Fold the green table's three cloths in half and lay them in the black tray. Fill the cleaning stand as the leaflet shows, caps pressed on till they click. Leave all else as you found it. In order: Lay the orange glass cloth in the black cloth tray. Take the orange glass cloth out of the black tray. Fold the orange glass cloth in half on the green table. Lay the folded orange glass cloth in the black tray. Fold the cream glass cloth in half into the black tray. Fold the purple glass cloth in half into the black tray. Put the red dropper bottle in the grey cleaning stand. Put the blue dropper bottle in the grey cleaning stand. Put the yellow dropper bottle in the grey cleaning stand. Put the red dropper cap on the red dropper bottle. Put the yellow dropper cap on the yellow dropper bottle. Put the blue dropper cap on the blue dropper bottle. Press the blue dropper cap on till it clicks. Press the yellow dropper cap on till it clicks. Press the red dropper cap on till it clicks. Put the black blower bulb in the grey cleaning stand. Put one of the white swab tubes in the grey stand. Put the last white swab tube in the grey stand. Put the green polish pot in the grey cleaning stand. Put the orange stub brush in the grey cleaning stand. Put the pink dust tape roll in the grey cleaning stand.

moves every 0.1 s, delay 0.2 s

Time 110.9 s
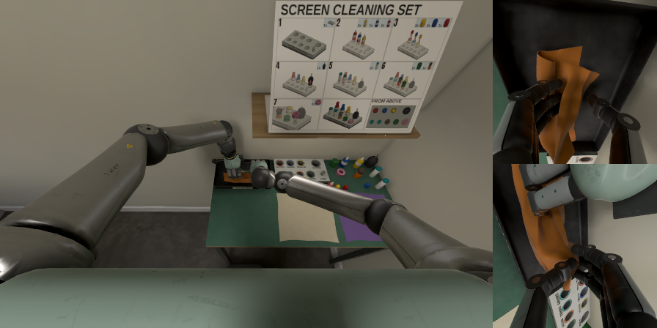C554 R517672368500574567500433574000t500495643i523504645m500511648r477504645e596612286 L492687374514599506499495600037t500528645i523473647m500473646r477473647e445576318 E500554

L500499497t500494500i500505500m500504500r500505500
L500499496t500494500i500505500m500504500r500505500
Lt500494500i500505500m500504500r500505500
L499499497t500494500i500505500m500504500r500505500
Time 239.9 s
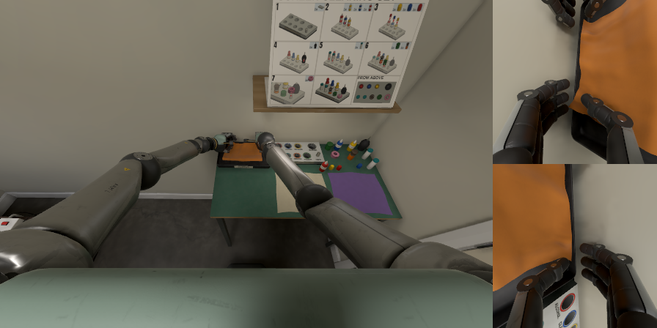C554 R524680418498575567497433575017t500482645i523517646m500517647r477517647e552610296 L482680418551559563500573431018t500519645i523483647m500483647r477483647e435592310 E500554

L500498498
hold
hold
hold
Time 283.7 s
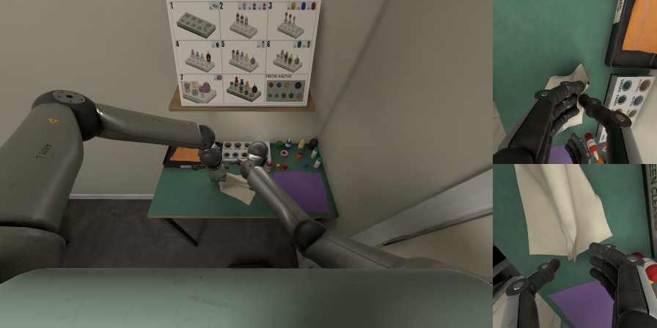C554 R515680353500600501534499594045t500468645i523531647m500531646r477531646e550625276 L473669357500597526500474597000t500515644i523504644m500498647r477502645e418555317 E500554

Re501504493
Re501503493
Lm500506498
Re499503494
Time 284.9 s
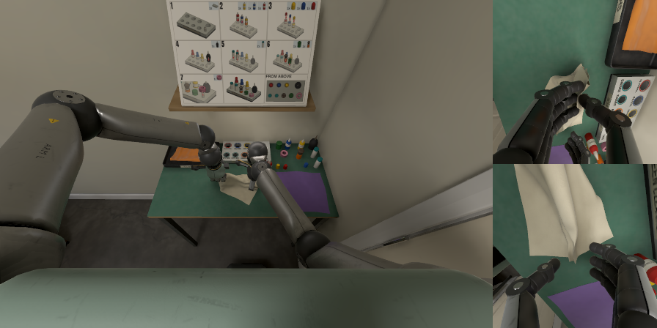C554 R514681353500600501534499594045t500468645i523531647m500531646r477531646e551628270 L473669357500597526500474597000t500515644i523504644m500498647r477502645e418555317 E500554

R497510499500502500500
R498511499
R499510499
R499508499
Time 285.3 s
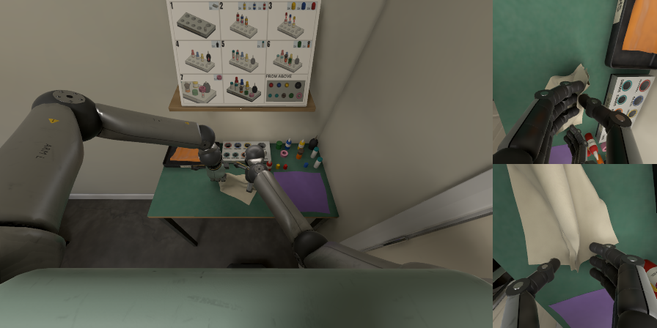C554 R512685353500600501536499593045t500468645i523531647m500531646r477531646e549627270 L473669357500597526500474597000t500515644i523504644m500498647r477502645e418555317 E500554

R500506499
hold
R501500499
hold
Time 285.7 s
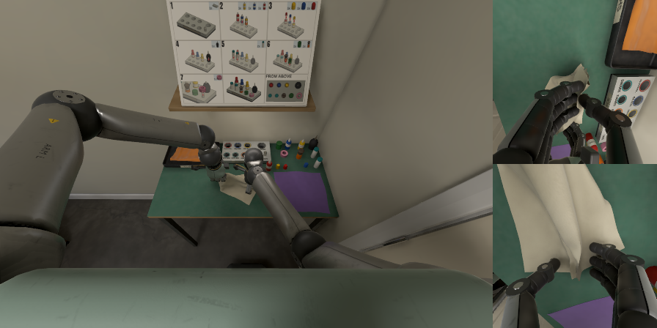C554 R511689353500600501537499593045t500468645i523531647m500531646r477531646e548627270 L473669357500597526500474597000t500515644i523504644m500498647r477502645e418555317 E500554

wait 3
Rt500501500i500498499m500499500r500498500
Rt500504500i500495500m500496500r500495500
hold
Rt500504500i500496500m500496500r500495500
Rt500505500i500495500m500496500r500496500
Ri500495500m500496500r500496500
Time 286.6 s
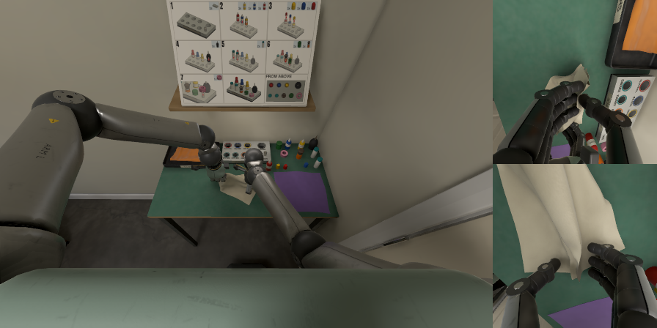C554 R511689353500600501537499593042t500468645i523528647m500528646r477527646e548627270 L473669357500597526500474597000t500515644i523504644m500498647r477502645e418555317 E500554

Rt500505500i500495500m500496500r500496500
Rt500505500i500495500m500496500r500496500
Rt500501500i500495500m500496500r500496500
Ri500495500m500496500r500496500
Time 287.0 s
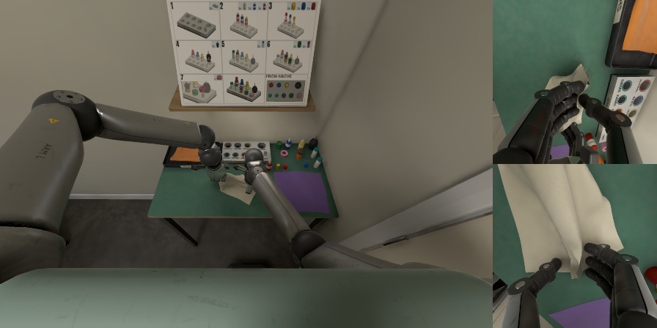C554 R511689353500600501537499593036t500470645i523523647m500524646r477523646e548627270 L473669358500597526500474597000t500515644i523504644m500498647r477502645e418555317 E500554

Ri500495500m500496500r500496500
Ri500495500m500496500r500496500
Rt500501500i500495500m500496500r500496500
Ri500495500m500496500r500496500
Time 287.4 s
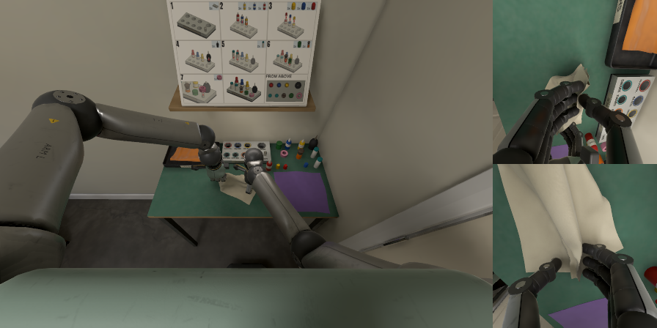C554 R511689353500600501537499593032t500470645i523517647m500519646r477518646e548627270 L473669358500597526500474597000t500515644i523504644m500498647r477502645e418555317 E500554

Ri500495500m500496501r500496501
Ri500495500m500496501r500496501
Ri500495500m500495500r500495500
Ri500494500m500494500r500493500
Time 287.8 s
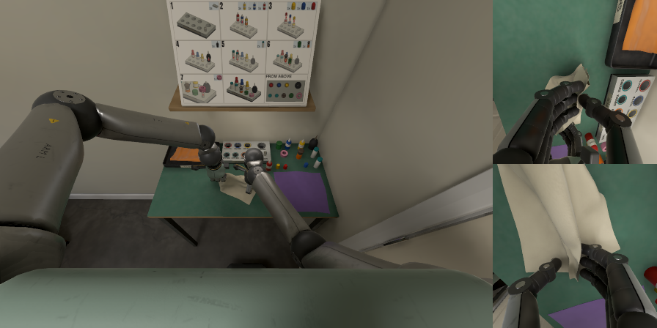C554 R511689353500600501537499593027t500470645i523512647m500515646r477514647e548627270 L473669358500597526500474597000t500515644i523504644m500498647r477502645e418555317 E500554

Ri500494500m500494500
Ri500494500m500494500r500493500
Ri500494500m500494500r500492499
Rm500494500r500497499
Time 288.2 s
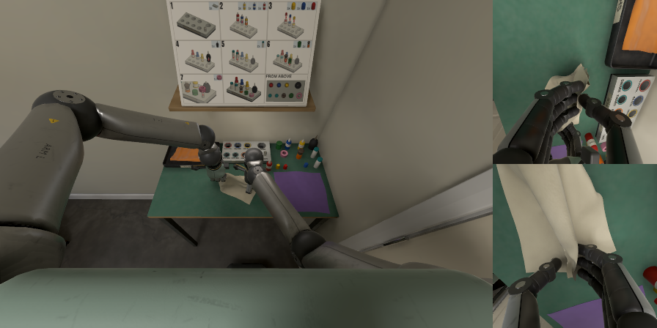C554 R511689353500600501537499593021t500470645i523506647m500509647r477510648e548627270 L473669357500597526500474597000t500515644i523504644m500498647r477502645e418555317 E500554

Ri500499499m500496499r500496498
Rt500505499i500498499r500495498
Rt500508498i500496498m500497498r500494498
Rt500509498
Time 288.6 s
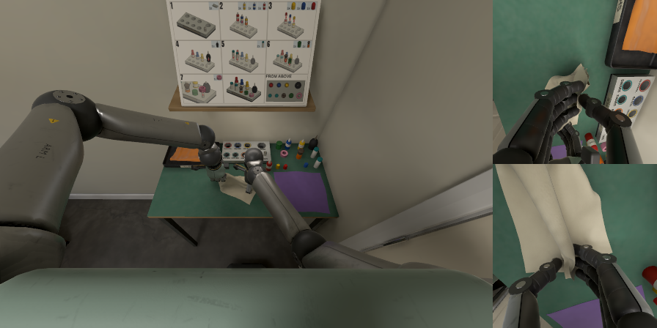C554 R511689353500600502537498593015t500471645i523501647m500504647r477506647e548627270 L473669357500597526500474597000t500515644i523504644m500498647r477502645e418555317 E500554

Rm500498499r500497499
Ri500498499m500498499r500497499
Rt500504499m500497499
Rr500497500
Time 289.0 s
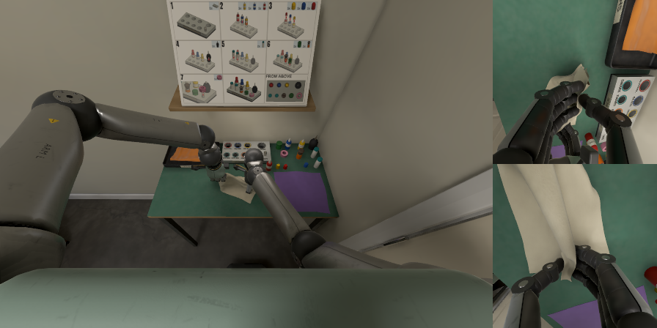C554 R511689353500600501537499593005t500478644i523497645m500501646r477501645e548627270 L473669357500597526500474597000t500515644i523504644m500498647r477502645e418555317 E500554

Rr500498500
Rt500502500
Rm500498500
Rr500499500
Rt500502500
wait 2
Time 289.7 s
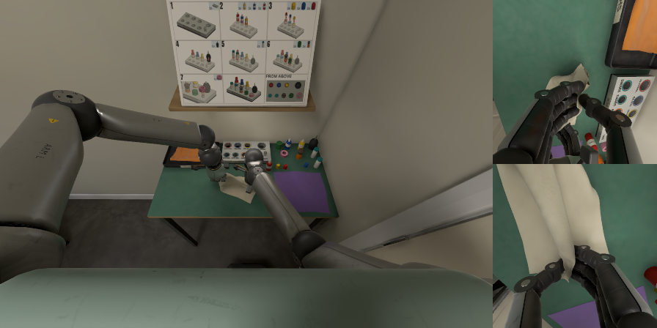C554 R511689353500600501537499593000t500481643i523497645m500499646r477497645e548627270 L473669357500597526500474597000t500515644i523504644m500498647r477502645e418555317 E500554

Rt500503499m500497499
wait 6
R502494499501498500500 L502497498
R503488499503497499500 L503495498501500500500
R503482499504495499500 L504493498502500500500
R504478499504494499500 L504492498503500500500
R505477500505493498500 L503491499504500500500
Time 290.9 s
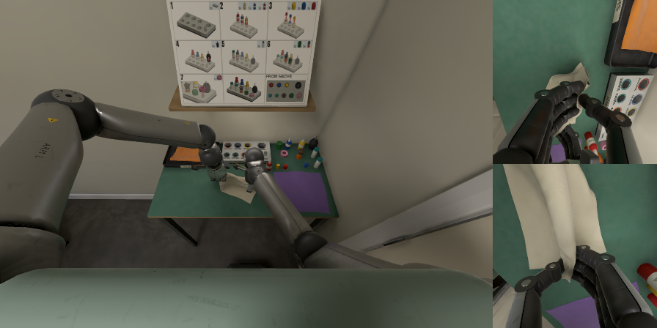C554 R512686353501600504534496594000t500481643i523496645m500499646r477497645e550628269 L474668357500596527500473596000t500515644i523504644m500498647r477502645e418555317 E500554

R505477501506492498500 L503491499504500500500
R505477502507492498500 L503491500503500500500
R505477503507492499500 L502491500503500500500
R504477503508492499500 L502490499503500500500
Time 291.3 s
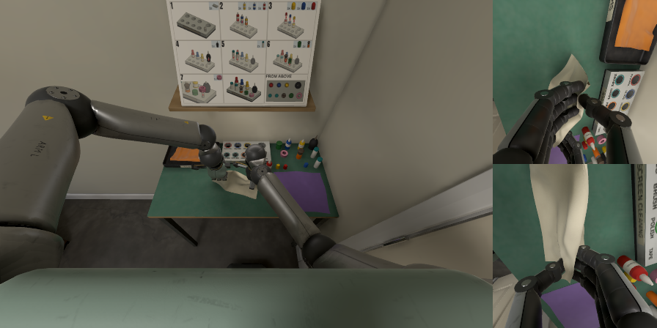C554 R514676354503599513523487597000t500481643i523496645m500499646r477497645e555629268 L475665357500595532500468595000t500515644i523504644m500498647r477502645e417553317 E500554

R504478503509492498500 L502491498503500500500
R504479503509492499500 L502491499504500500500
R505481503509493500500 L502491499503500500500
R504483503509493500500 L502491499503500500500
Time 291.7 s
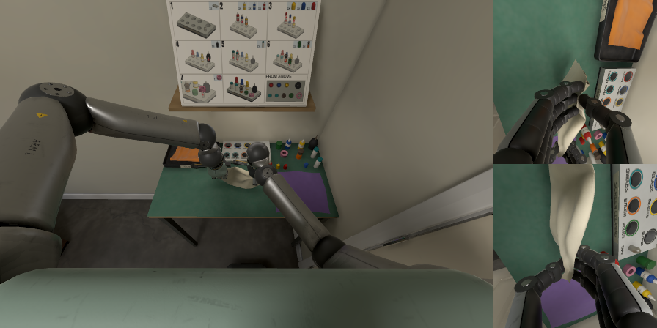C554 R516666356503597526510474596000t500481643i523496645m500499646r477497645e562630267 L476661357500593536500464593000t500515644i523504644m500498647r477502644e416551317 E500554

R503486503508494499500 L502492499503500500500
R502489503506496499500 L501494499
R501492502504498500500 L500496499501500500500
R501496500502499500500
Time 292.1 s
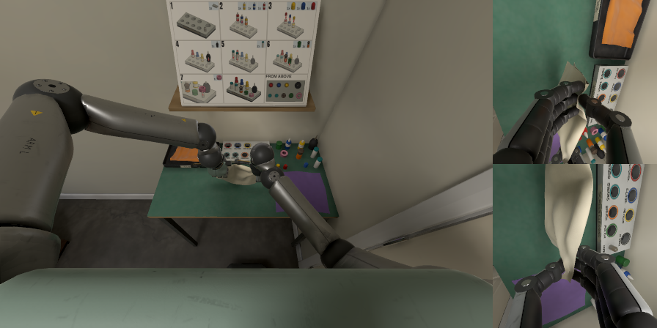C554 R517660358500592538501462592000t500482643i523496645m500499646r477497645e568631266 L477657358500592540500460592000t500514644i523504644m500498648r477502644e416550317 E500554

L500499499
hold
hold
hold
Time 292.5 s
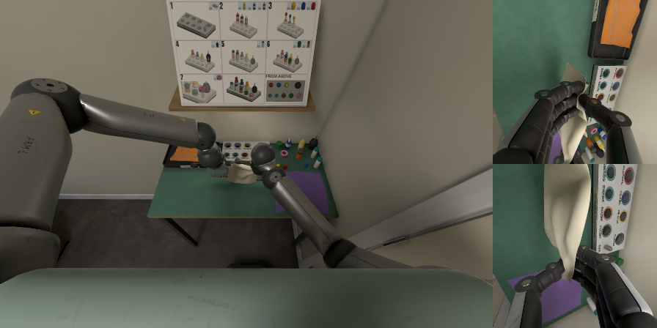C554 R517658359500591541499459591000t500482643i523496645m500499646r477497645e570630265 L477657358500591541500459591000t500514644i523504644m500498648r477502644e416549317 E500554

hold
hold
hold
hold
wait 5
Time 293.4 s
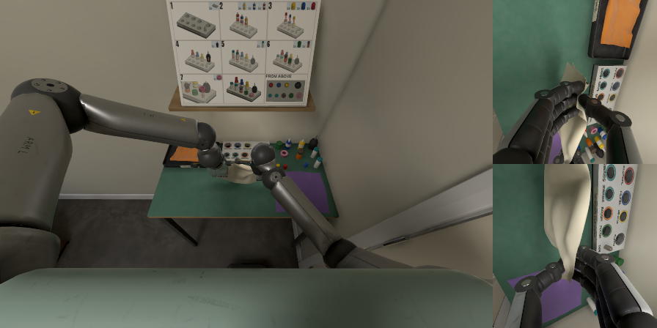C554 R517658359500591540499460591000t500482643i523496645m500499646r477497645e570630265 L477657358500591541500459591000t500514644i523504644m500498648r477502644e416549317 E500554

hold
B500501500
B500508500
B501519500
B502531500
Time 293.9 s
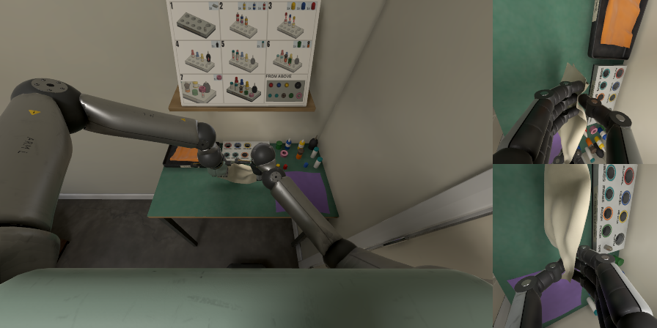C554 R517658359500591540499460591000t500482643i523496645m500499646r477497645e570630265 L477657358500591541500459591000t500514644i523504644m500498648r477502644e415549317 E500554

B502542500
B502551500
B503557500
B503560500
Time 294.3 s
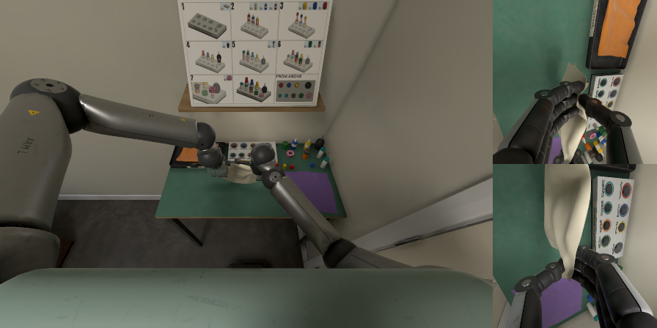C554 R516658359499591541499459591000t500482643i523496645m500499646r477497645e568630266 L475657358500591541500459591000t500514644i523504644m500498648r477502644e413549317 E500554

B503563500
B503562500
B503558501
B502553501
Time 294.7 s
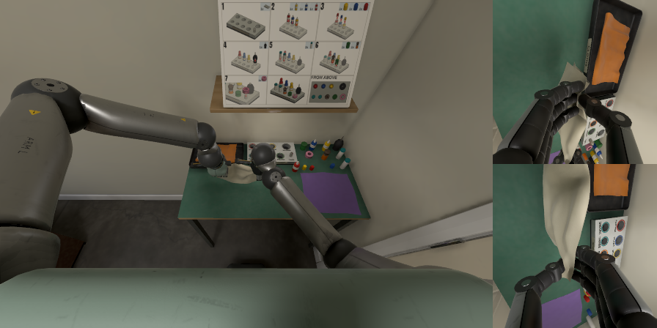C554 R517658359500591540499460591000t500482643i523496645m500499646r477497645e569630265 L477657358500591541500459591000t500514644i523504644m500498648r477502644e415549317 E500554

Lt500496499 B502546500
B501536500
B501524500
B501513500
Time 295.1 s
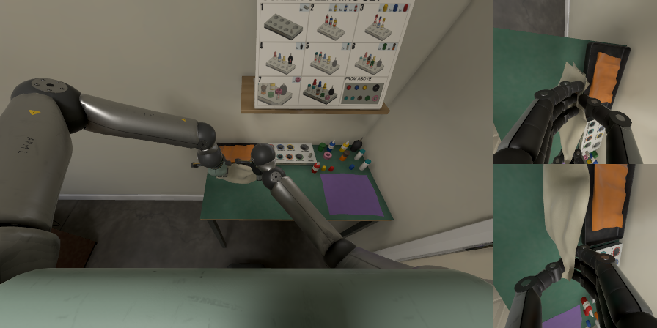C554 R518658358500591540499460591000t500482643i523496645m500499646r477497645e571630265 L477657358500591541499459591000t500514644i523504644m500498648r477502644e417549317 E500554

hold
hold
hold
hold
